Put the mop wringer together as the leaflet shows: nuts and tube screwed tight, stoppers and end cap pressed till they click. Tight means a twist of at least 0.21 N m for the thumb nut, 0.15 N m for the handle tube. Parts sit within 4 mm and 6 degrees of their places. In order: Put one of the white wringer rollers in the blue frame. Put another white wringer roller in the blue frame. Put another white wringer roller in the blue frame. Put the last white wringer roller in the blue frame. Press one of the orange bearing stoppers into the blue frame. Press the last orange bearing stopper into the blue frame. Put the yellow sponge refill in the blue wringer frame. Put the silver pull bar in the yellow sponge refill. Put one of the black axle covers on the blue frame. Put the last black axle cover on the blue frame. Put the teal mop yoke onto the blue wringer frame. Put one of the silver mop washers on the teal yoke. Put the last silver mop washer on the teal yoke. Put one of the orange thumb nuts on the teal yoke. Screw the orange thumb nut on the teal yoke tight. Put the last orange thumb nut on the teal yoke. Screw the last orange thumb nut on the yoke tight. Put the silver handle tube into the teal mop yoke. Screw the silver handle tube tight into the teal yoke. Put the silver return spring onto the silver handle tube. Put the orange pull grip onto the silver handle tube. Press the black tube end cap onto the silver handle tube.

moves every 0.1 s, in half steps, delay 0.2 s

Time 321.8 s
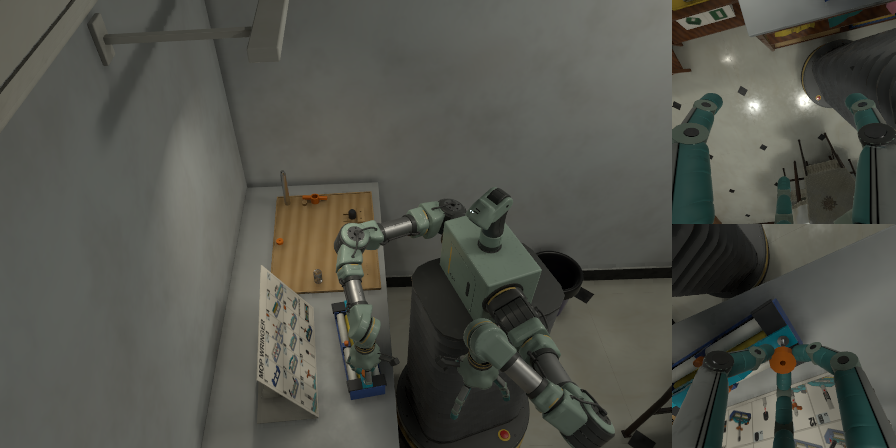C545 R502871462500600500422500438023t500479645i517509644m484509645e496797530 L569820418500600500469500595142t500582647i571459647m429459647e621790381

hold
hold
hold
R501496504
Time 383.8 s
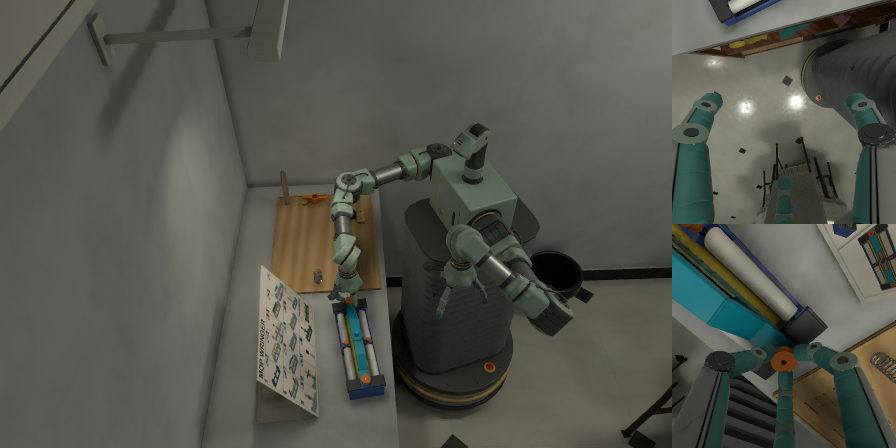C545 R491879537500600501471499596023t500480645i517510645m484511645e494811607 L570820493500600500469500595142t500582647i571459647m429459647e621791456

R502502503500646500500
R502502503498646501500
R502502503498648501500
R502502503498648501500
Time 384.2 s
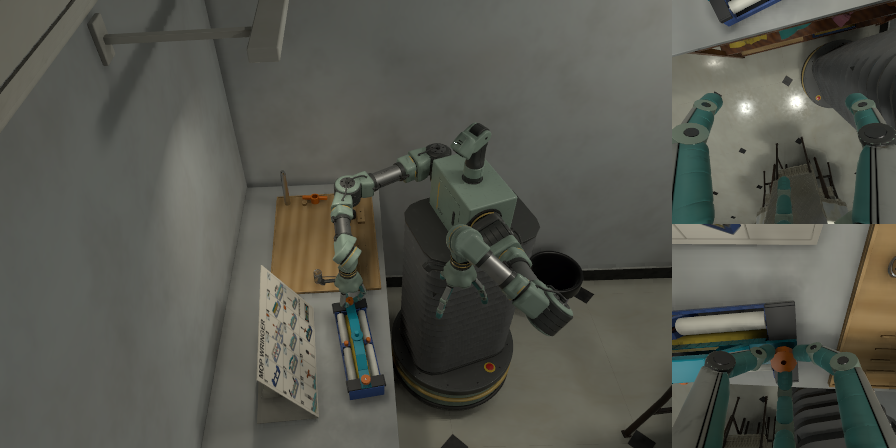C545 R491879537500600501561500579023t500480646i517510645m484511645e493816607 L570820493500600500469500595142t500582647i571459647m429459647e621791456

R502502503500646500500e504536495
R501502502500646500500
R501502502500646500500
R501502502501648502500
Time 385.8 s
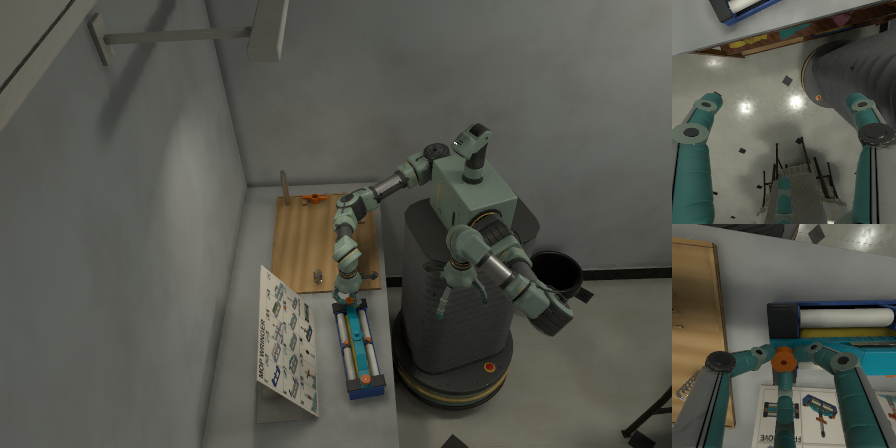C545 R491879537500600501461501408023t500480646i517510645m484511645e496834606 L570820493500600500469500595142t500582647i571459647m429459647e621790456

R501500504500492500500t499504499i492498497m507495497
R501500504500478500500t500499500i499500500m501500500
R501500504500446500500t500499500i501501500m499501500e493472500
R501500504500412500500t500497500i502501500m498501500
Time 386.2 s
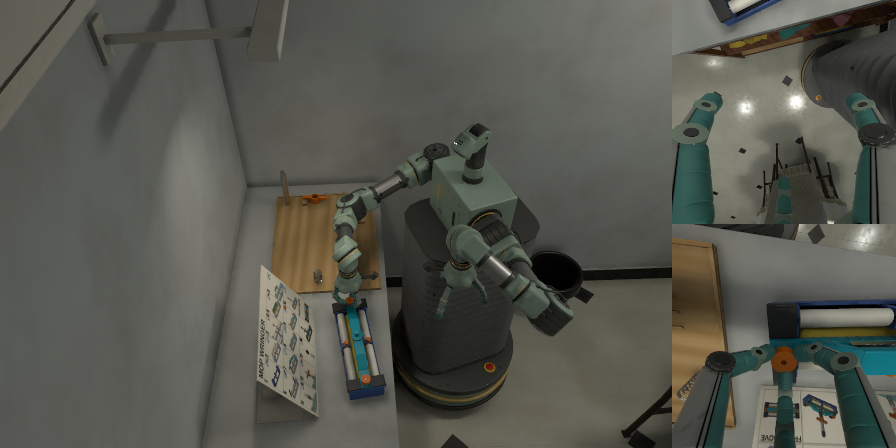C545 R491879537500600501465501406025t500480646i517511645m483511645e496833606 L570820493500600500469500595142t500582647i571459647m429459647e621790456

R501500502500380500500t500496500i503501500m497502500
R503498501502364499500i503501500
R503496501502356499500
R502496503501352497500t500498500m498501500
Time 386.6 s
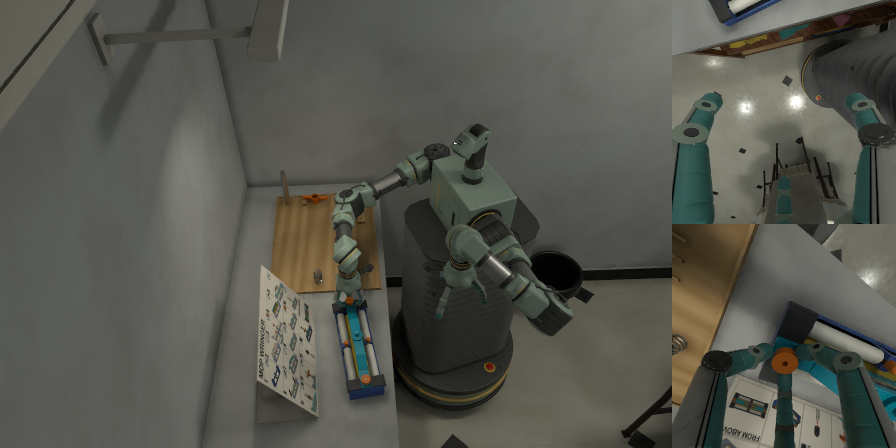C545 R491880537499600501514501401031t500476646i520512646m480513646e494829607 L570820493500600500469500595142t500582647i571459647m429459647e621791456

R502496503499352498500i502501500m497500500
R501496504499352498500i502500501m497500501
R501496504499352498500t500499501i502500501
R499496503502350499500
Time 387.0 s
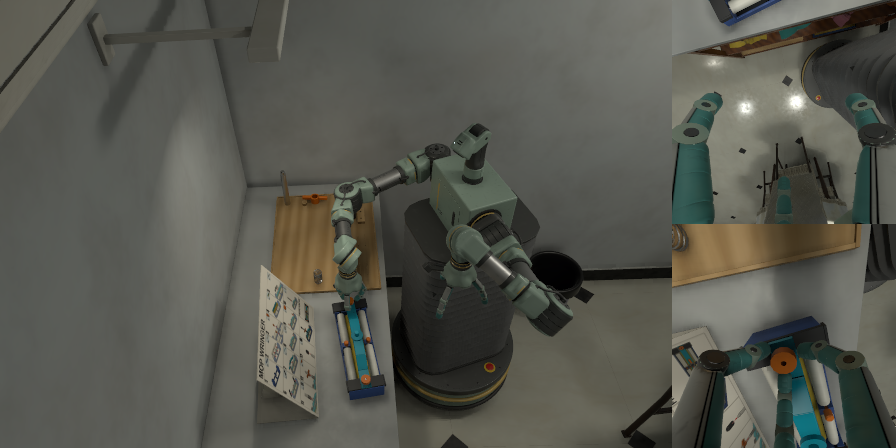C545 R491880537500600501584501446036t500474646i522513646m478513646e494822607 L570820493500600500469500595142t500582647i571459647m429459647e621791456

R501496502502350499500
R503498501500350500500
R502498503499352498500
R502498503499352498500e501486494
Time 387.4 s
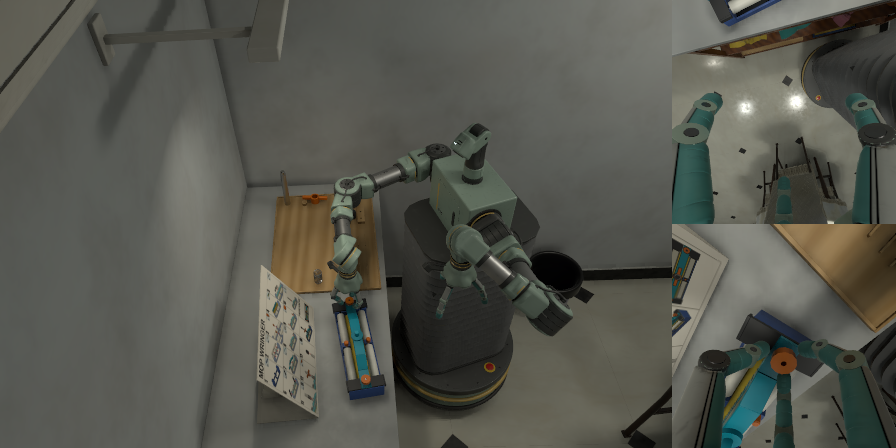C545 R491880537499600501595500530038t500473647i524513647m476514647e493817607 L570820493500600500469500595142t500582647i571459647m429459647e621791456

R501496504501352497500
R501496502502352499500
R501498502500352500500
R501498502499350498500
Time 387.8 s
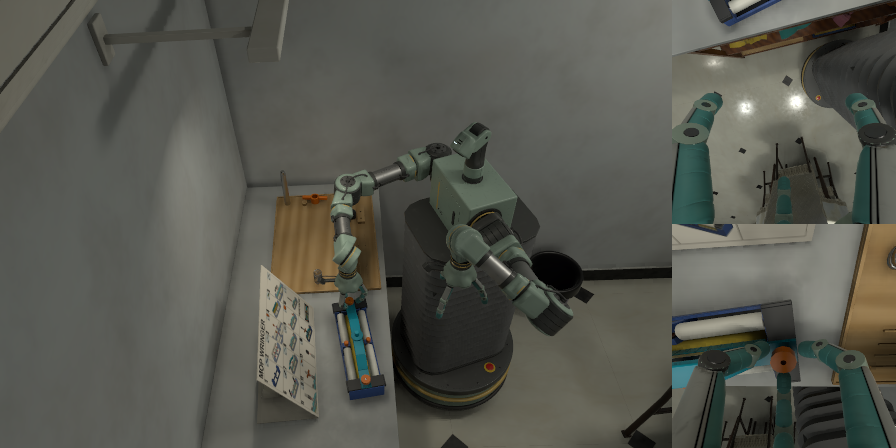C545 R491880537500600501539499592038t500473647i524513647m476514647e493813607 L570820493500600500469500595142t500582647i571459647m429459647e621790456

R502496503499350498500
R502496503501350497500
R502496503500352500500
R502498503500352500500e504492492
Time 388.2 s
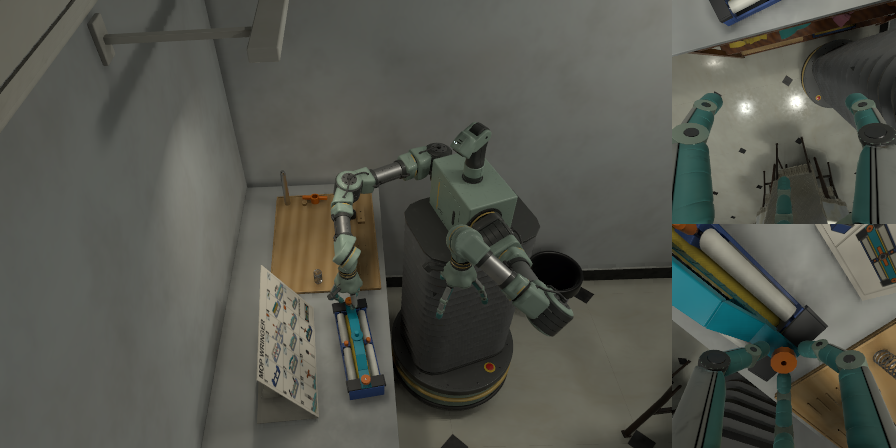C545 R491880537500600501445499583038t500473647i524513647m476514647e494808606 L570820493500600500469500595142t500582647i571459647m429459647e621790456

R501498502500352500500
R501498502502350499500t500505500i496498500m504498500
R501496502502350499500t500506500
R502496503501358497500t500506500i496498500m504497500
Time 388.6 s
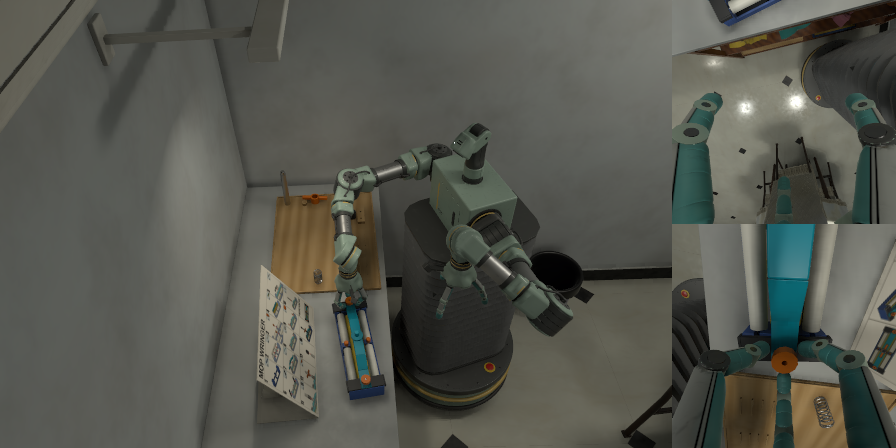C545 R491880537499600501401499512037t500474647i523513647m477513647e495805606 L570820493500600500469500595142t500582647i571459647m429459647e621791456

R501496504501400497500t500504500i496498500m504497500
R501496504500446500500t500503499i496498499m504498499
Rt500508497i491495496m509495496
Rt500512494i487492493m513493493
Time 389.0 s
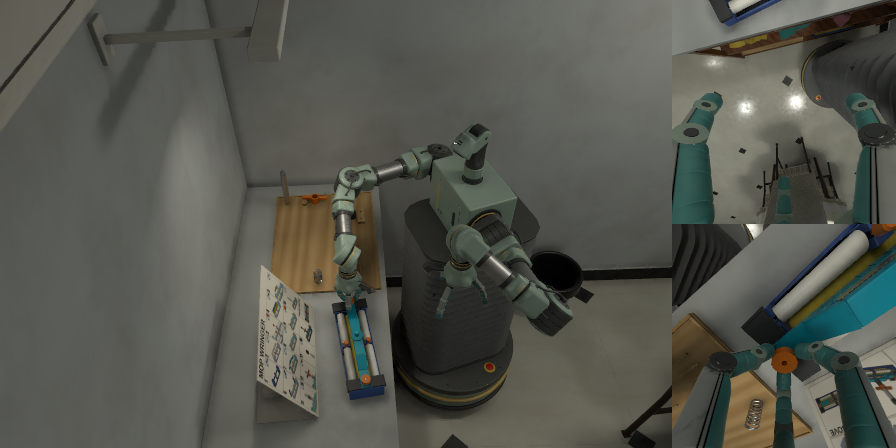C545 R491880537500600501412500452027t500479647i519511647m481510647e495804605 L570820493500600500469500595142t500582647i571459647m429459647e621791456

R499498503t500511495i488492494
hold
Rt500511495i487492493m513493493
R501496502500526500500t500512494i486491492m514492492
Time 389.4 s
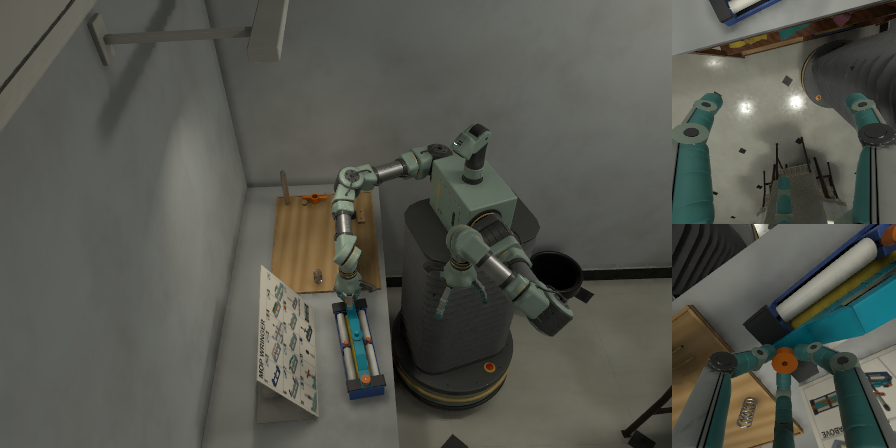C545 R491880537499600501415500448024t500481646i517510646m483510646e495803605 L570820493500600500469500595142t500582647i571459647m429459647e621791456

R501498502500572500500
R501498502498616501500m514492493
R502496503498640501500i485494493e497518502
R502496503498646501500
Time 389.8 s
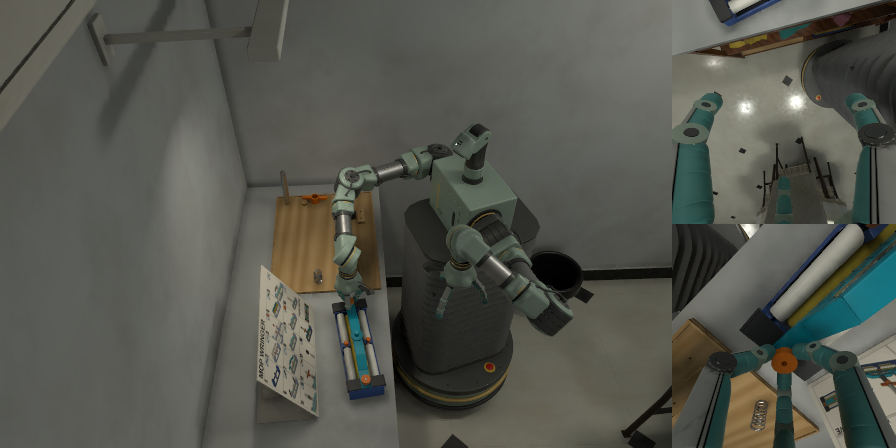C545 R491880537500600501405500469023t500481646i518509645m483510645e495804605 L570820493500600500469500595142t500582647i571459647m429459647e621791456

R502496503498648501500
R501496504499650503500
R501498504499650503500m512490493
R501498504499650503500e498526497
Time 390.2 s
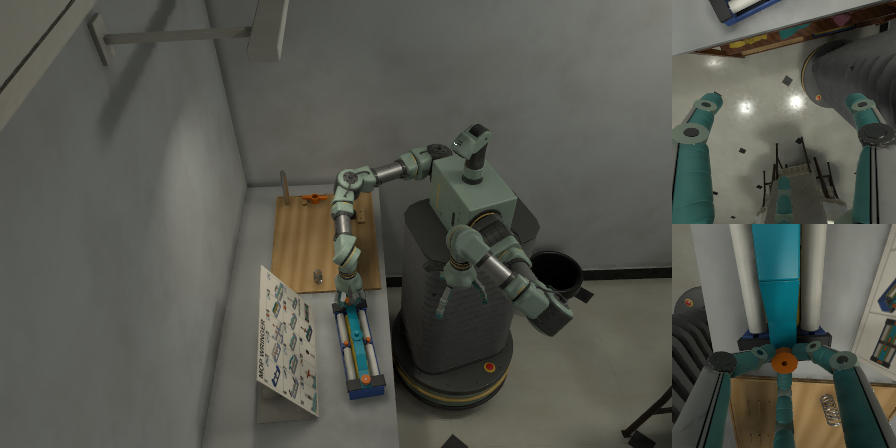C545 R491880537500600501420499560023t500481646i518509646m484510646e494807606 L570820493500600500469500595142t500582647i571459647m429459647e621791456

R501498504498650501500
R502498503498650501500
R502498503500650500500
R502498503500650500500
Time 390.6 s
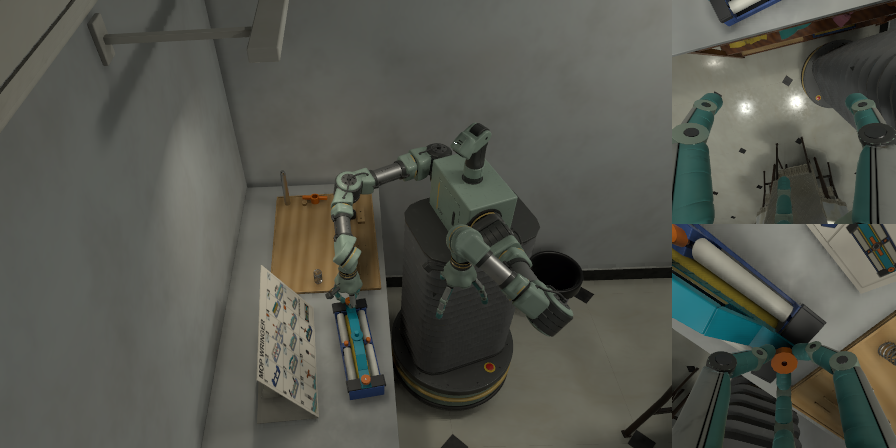C545 R491880537499600501484499599023t500480646i518509646m483509645e494810607 L570820493500600500469500595142t500582647i571459647m429459647e621790456

R502496503500650500500
R502498503499650503500
R502498503499650503500
R502498503499650503500
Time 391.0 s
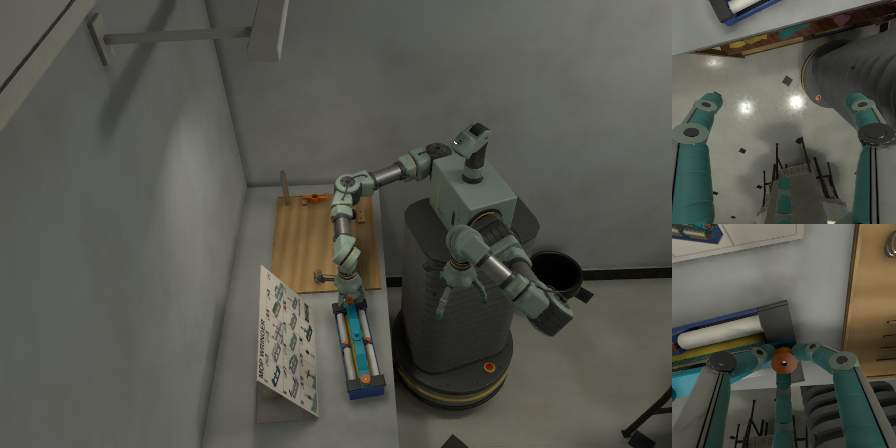C545 R491880537500600501573500568023t500481646i517509646m483509645e493814607 L570820493500600500469500595142t500582647i571459647m429459647e621790456

R502498503500650500500i485495493e503534493
R502498503500650500500
R502498503498650501500
R502498503499650503500
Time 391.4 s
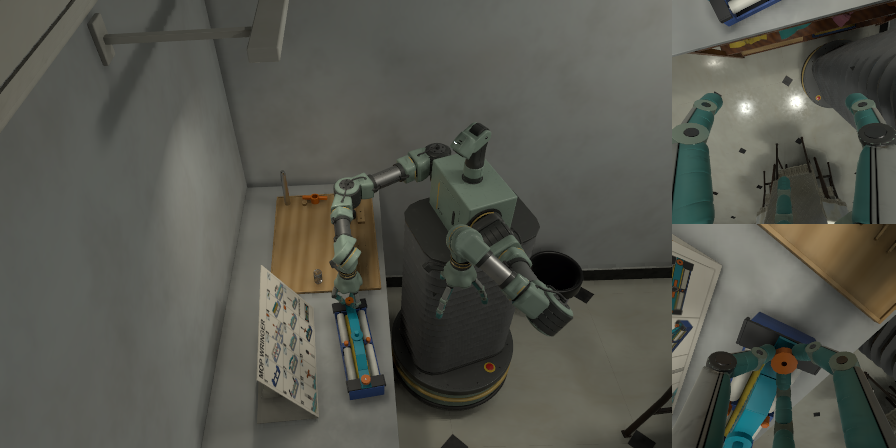C545 R491880537500600501600500498023t500481646i517509646m483509646e493817607 L570820493500600500469500595142t500582647i571459647m429459647e621790456

R502498503499650503500
R502498503500650500500
R501498502498650501500
R501498502498650501500e509540492
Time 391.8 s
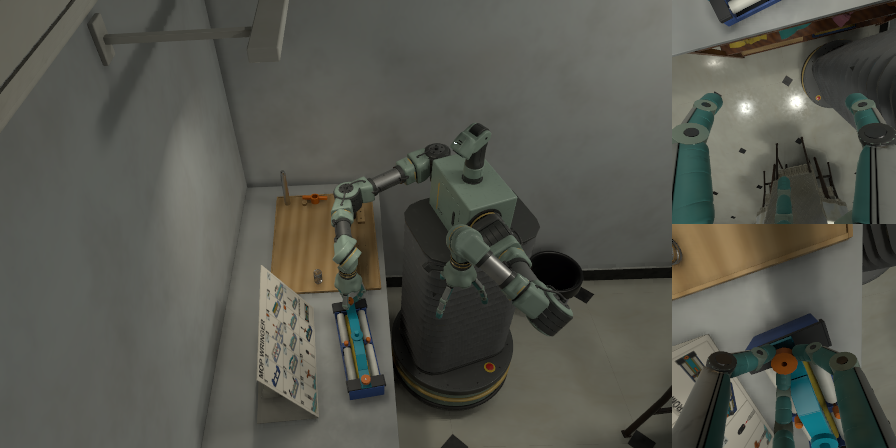C545 R491880537499600501554501416023t500481646i517510645m482509646e494824607 L570820493500600500469500595142t500582647i571459647m429459647e621790456

R501498502499650503500
R501498502500624500500
R501498502500578500500
hold
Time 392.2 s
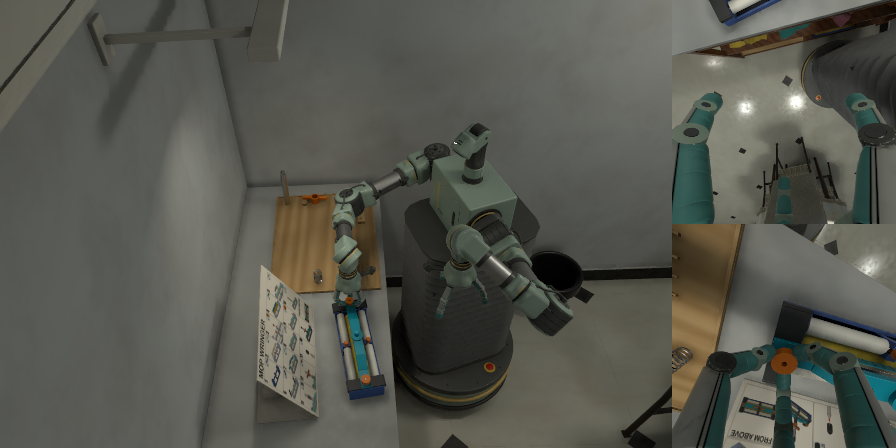C545 R491880537500600501473501404023t500481646i517510645m482509646e495830607 L570820493500600500469500595142t500582647i571459647m429459647e621791456

hold
hold
hold
R501496502500492500500t500509496i489495495m510493495
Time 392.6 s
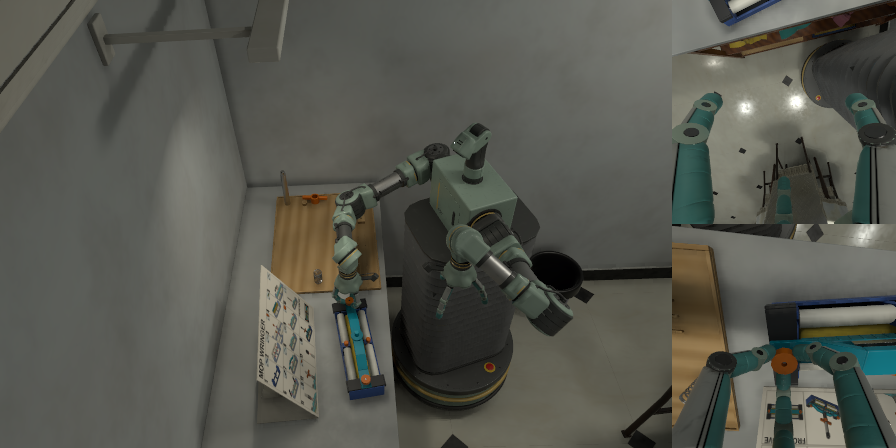C545 R491880537500600501458501409023t500481646i517510645m482509646e495831606 L570820493500600500469500595142t500582647i571459647m429459647e621790456

R499496503500480500500t500503499i496498499m504497499
R499496503500448500500t500499500i501500500m499500500
R501496504500414500500t500498500i502501500m499501500
R502496503500386500500t500497500i503502500m498502500
R502496503499370498500t500497500i503502500m497503500
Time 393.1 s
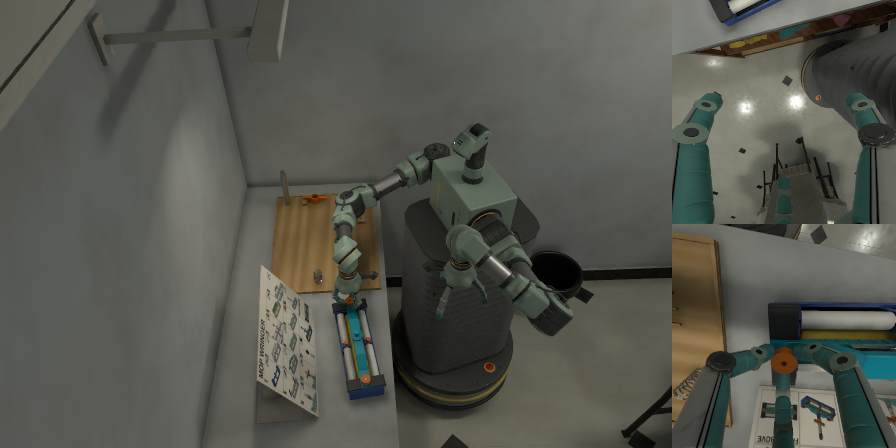C545 R491880537500600501475501403026t500479646i518510646m481509646e495829607 L570820493500600500469500595142t500582647i571459647m429459647e621790456

R502498503501362497500t500496500i504502500m496504500
R502496503502358499500t500497500
R501498502500356500500t500497500e499476496
R501496502499356498500
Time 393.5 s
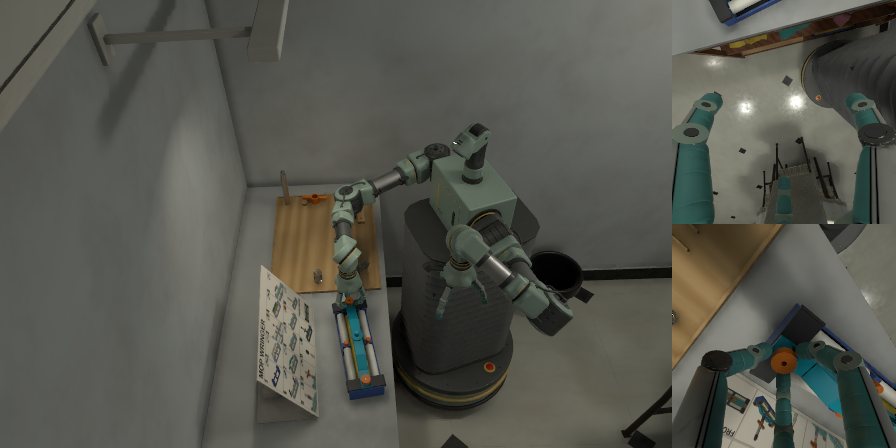C545 R491880537500600501548501412035t500475646i522513646m478512646e494823607 L570820493500600500469500595142t500582647i571459647m429459647e621791456

R502498503501358497500
R501496504502358499500
R502498503500358500500
R501496502500358500500
